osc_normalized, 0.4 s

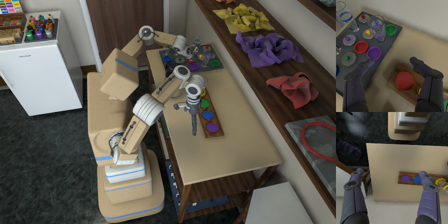R 367 -180 307, 0 0 -100, 0 100 0, 126, tips 0 -74 146, 0 74 147. L 615 414 164, 59 34 -74, 51 -86 1, 83, tips 0 50 146, 0 -50 146. Base. Camera 94 -825 1205, 16 62 -77, 97 -22 2

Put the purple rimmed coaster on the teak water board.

[0.000, 0.002, 0.000, 0.000, 0.000, 0.000, -1.00, 0.000, 0.000, 0.000, 0.000, 0.000, 0.000, 0.080, 0.494, -0.305, 0.063, -0.071, 0.114, -0.32, 0.000, 0.000, 0.000, 0.000, 0.000, 0.000, 0.000, 0.000, 0.000]
